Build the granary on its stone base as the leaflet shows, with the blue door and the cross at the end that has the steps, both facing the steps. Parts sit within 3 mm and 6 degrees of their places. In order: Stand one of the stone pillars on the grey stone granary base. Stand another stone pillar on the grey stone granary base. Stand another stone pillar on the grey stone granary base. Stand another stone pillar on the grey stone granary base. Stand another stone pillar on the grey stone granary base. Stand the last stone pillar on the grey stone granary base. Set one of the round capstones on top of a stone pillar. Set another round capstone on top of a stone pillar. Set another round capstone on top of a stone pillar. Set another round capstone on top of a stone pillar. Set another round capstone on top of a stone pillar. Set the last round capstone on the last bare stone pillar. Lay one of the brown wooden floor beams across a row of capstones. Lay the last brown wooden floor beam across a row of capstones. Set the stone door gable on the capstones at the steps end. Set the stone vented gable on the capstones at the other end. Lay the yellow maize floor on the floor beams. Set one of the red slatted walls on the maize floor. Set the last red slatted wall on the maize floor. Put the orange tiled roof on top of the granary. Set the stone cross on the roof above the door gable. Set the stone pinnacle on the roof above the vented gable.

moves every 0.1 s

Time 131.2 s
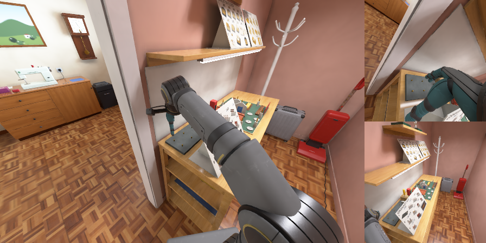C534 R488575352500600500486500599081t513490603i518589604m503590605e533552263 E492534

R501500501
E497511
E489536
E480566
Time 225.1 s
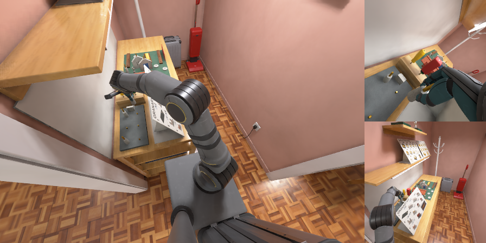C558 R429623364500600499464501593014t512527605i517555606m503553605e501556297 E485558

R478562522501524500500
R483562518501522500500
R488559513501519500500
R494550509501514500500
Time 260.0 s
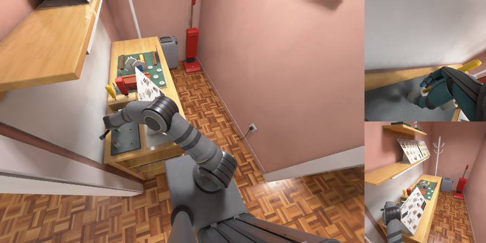C558 R398662336496600500429497571028t514518605i519559606m504559605e484573300 E485558

hold
hold
hold
R501497500
R501489500
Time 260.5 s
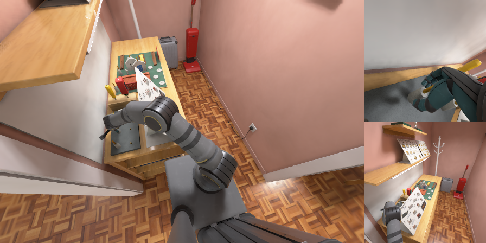C558 R398662336496600500429497570036t513515604i518564605m504563605e484573300 E485558

R501477500
R501462501
R503449503
R508441509500501500500
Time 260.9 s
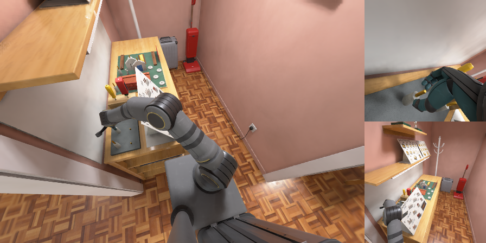C558 R398652336496600500429497571036t513515604i518564605m504563605e488569301 E485558

R515438518
R522440527500502499500
R528445535500503499500
R532450540500503499500
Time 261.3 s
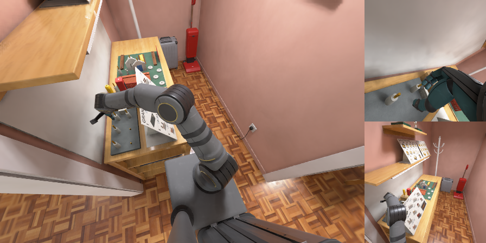C558 R404633343496600500431497572036t513515604i518564605m504563605e496562302 E485558

R535454543500503500500
R536456545500504500500
R538457547500504500500
R538458547500504499500
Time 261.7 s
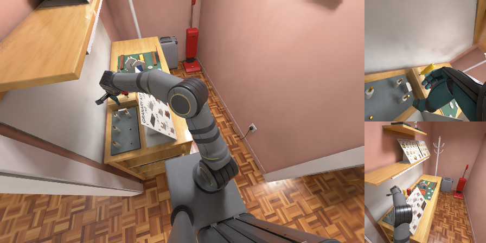C558 R414619357496600500434497575036t513515604i518564605m504563605e505558304 E485558

R538458547500504500500
R538459547500504500500
R540461546500504500500
R545467546500504499500
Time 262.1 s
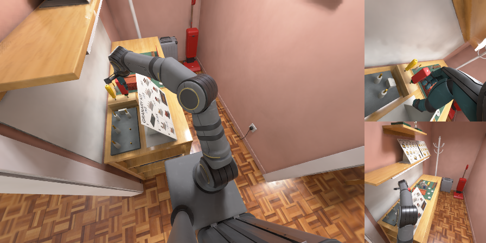C558 R426606372497600501437497577036t513515604i518564605m504563605e510558307 E485558

R550475544500504499500e520502512
R555485541500504500500
R560494538500505500500
R563505533
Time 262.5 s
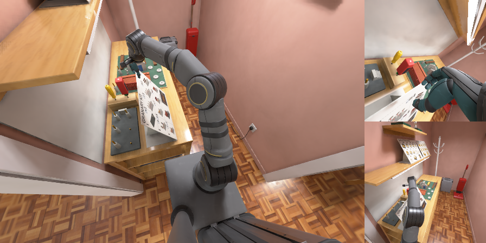C559 R440600384497600501440498580036t513515604i518564605m504563605e517558310 E485558

R564513529500504500500
R564520526500504499500
R564523524500504499500
R564525523500504499500
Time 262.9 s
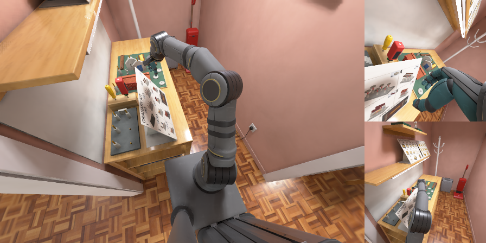C559 R462605394498600501444498583036t513515604i518564605m504563605e526556310 E485558

R564525522499504500500
R563525522
R561524521500503500500
R555522519e526508506
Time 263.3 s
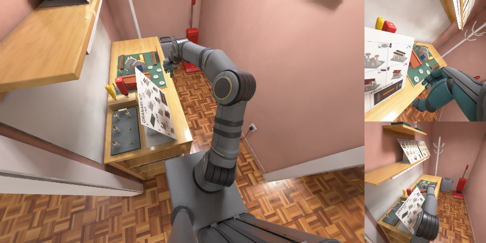C559 R482613401497600500447498585036t513515604i518564605m504563605e535557311 E485558

R546518515500502500500
R530512510
R516506505
hold
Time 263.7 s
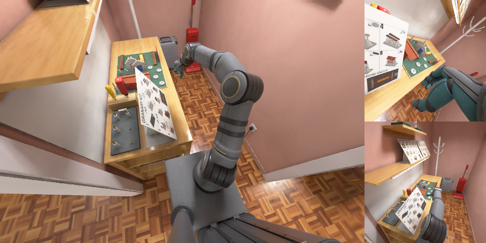C559 R494618405497600500448498585036t513515604i518564605m504563605e540559312 E485558

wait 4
R500500500
hold
hold
R500500500 B500499501
B500495506
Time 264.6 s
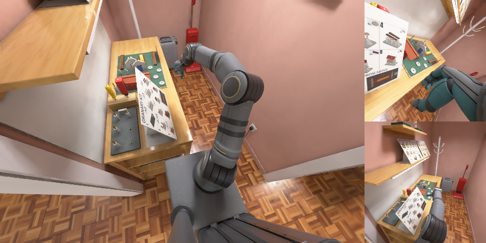C559 R494618405498600501448498586036t513515604i518564605m504563605e540559312 E485558

B500487516
B501477528
B502468539
B503460549
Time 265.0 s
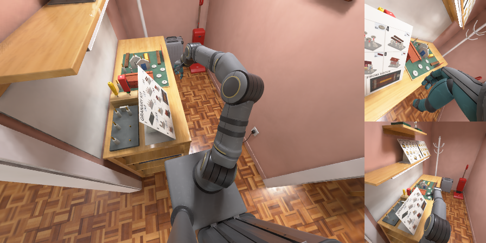C558 R494618405498600501448498586036t513515604i518564605m504563605e541559313 E485558

B503452558
B504446566
B505441572
B506437577
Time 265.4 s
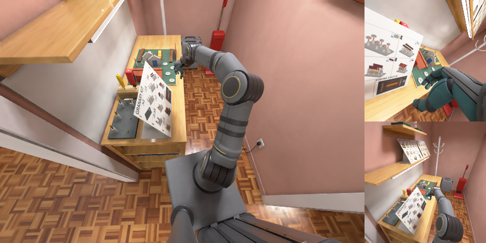C558 R494618405498600501448498586036t513515604i518564605m504563605e540559313 E485558

B506434581
B506433583
B506433582
B506434580
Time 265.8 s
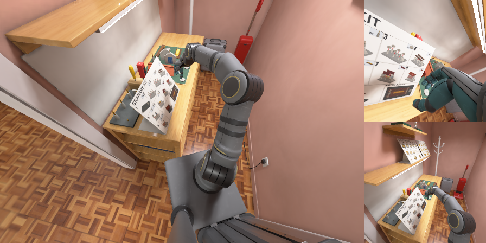C558 R494618405498600501448498586036t513515604i518564605m504563605e542559314 E485558

B505437577
B505441572
B504447566
B504453558
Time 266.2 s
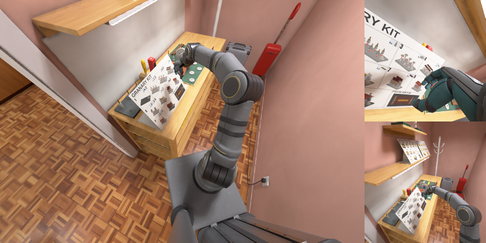C559 R494618405497600501448498586036t513515604i518564605m504563605e540559312 E485558

B503460549
B502468538
B501478527
B500487516
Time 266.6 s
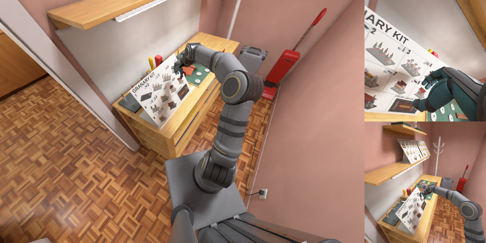C559 R494618405497600500448498586036t513515604i518564605m504563605e539559312 E485558

hold
B501496503
B504493504
B507487506
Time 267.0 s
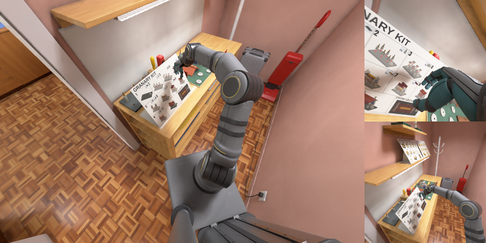C558 R494618405498600501448498586036t513515604i518564605m504563605e541559313 E485558

B509482509
B510476512
B512472514
B515467516
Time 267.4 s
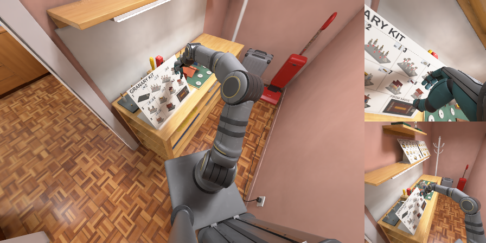C558 R494618405498600501448498586036t513515604i518564605m504563605e542559314 E485558

B518463519
B520458521
B521455523
B523451525
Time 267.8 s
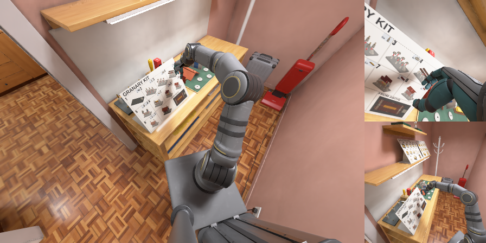C558 R494618405498600501448498586036t513515604i518564605m504563605e542559314 E485558

B525447527
B527444529
B528441531
B529439532
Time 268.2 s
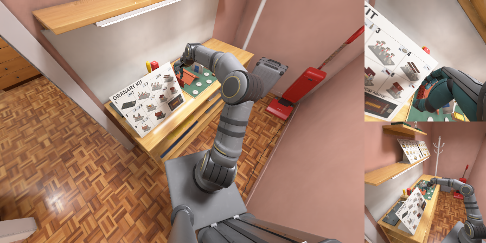C558 R494618405498600501448498586036t513515604i518564605m504563605e540559312 E485558

B530436533
B532435534
B533433534
B533432535
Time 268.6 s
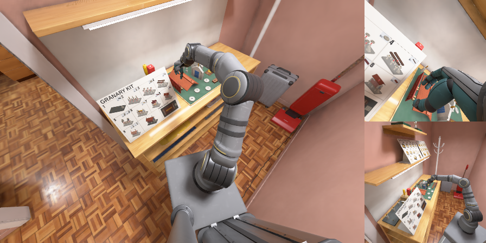C558 R494618405497600501448498586036t513515604i518564605m504563605e542559315 E485558

B533430536
B534430536
B534430536
B534430536
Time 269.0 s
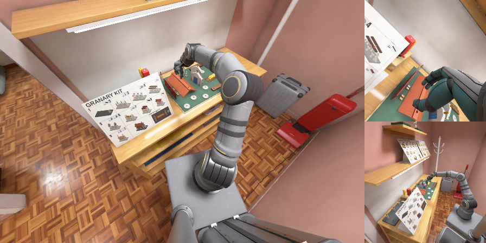C559 R494618405497600501448498586036t513515604i518564605m504563605e540559312 E485558

B533431536
B533432535
B533433534
B532434534
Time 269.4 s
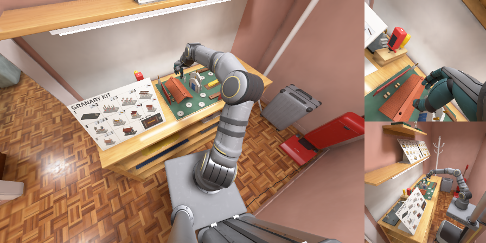C558 R494618405497600501448498586036t513515604i518564605m504563605e540559312 E485558

B530437533
B529439531
B528442530
B527444529
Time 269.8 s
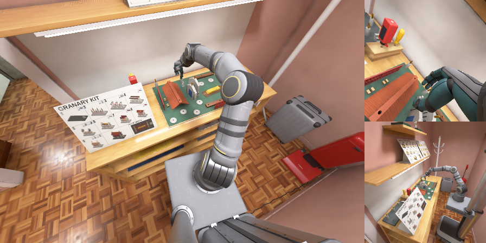C559 R494618405497600501448498586036t513515604i518564605m504563605e540559312 E485558

B525448527
B523451525
B521455523
B519459521
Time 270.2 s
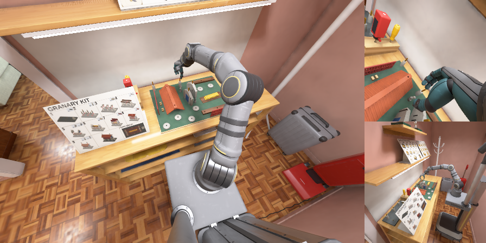C559 R494618405497600500448498586036t513515604i518564605m504563605e542559314 E485558

B517463519
B515468517
B513472514
B511477511
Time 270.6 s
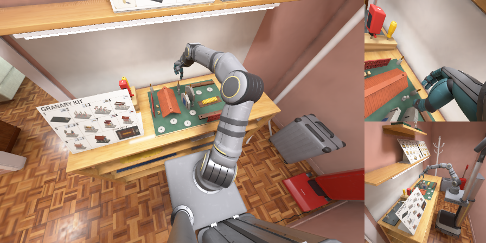C559 R494618405497600500448498586036t513515604i518564605m504563605e540559312 E485558

B508482509
B506487507
B503492504
hold
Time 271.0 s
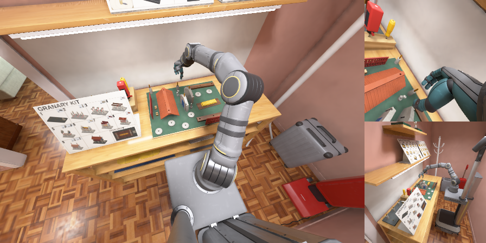C559 R494618405497600500448498586036t513515604i518564605m504563605e540559312 E485558

hold
hold
hold
R500501502
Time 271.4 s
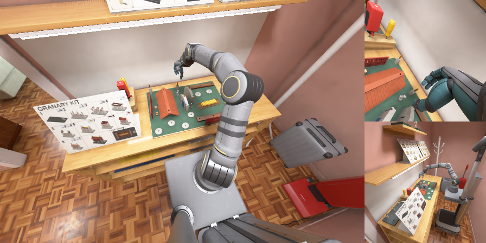C559 R494618405497600501448498586036t513515604i518564605m504563605e540559312 E485558

R498508511500502500500
R496517522500504500500
R494527535500507499500
R493534544500509499500
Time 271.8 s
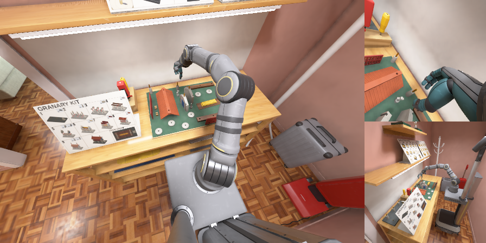C558 R493623412498600500452499588036t513515604i518564605m504563605e538564317 E485558

R491540548500511499500
R491542549500512499500
R492543545501512499500
R493540539501510499500
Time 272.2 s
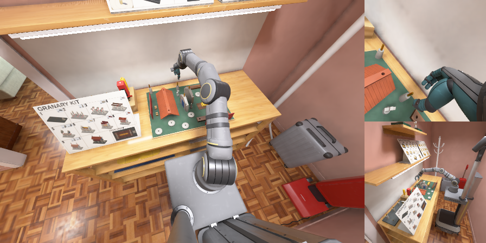C559 R490636427499600499464500593036t513515604i518564605m504563605e529579329 E485558

R495536528501507499500
R497530518501505499500
R499523509
R500516504
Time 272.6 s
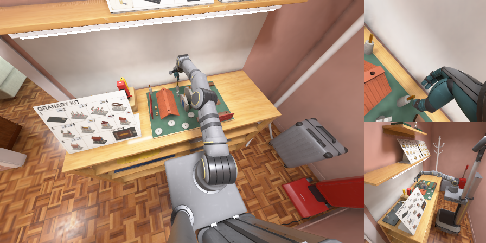C559 R489645433499600500468500595036t513515604i518564605m504563605e522594333 E485558

R500509502
R500505501
R500502500
hold
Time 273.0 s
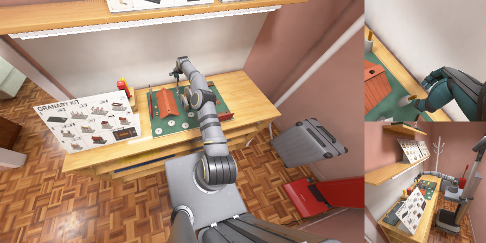C559 R489648433500600500469500595036t513515604i518564605m504563605e521596334 E485558

hold
hold
R500500500
hold
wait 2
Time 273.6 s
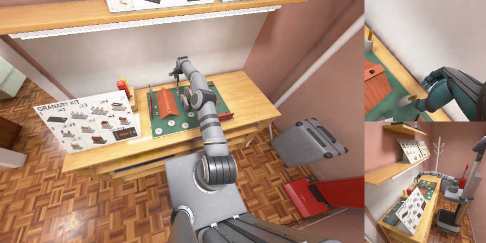C559 R489648433500600500469499595036t513515604i518564605m504563605e521596334 E485558

R502510500
R503521500
R503533500
R502537500
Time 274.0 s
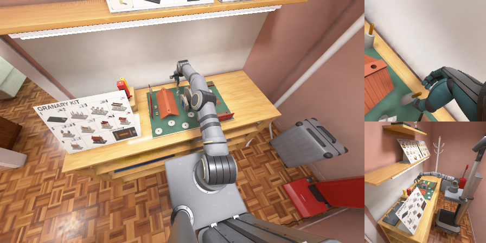C559 R490655433500600500469500595036t513515604i518564605m504563605e522597334 E485558

R501535500
R501530500
R501519501
hold
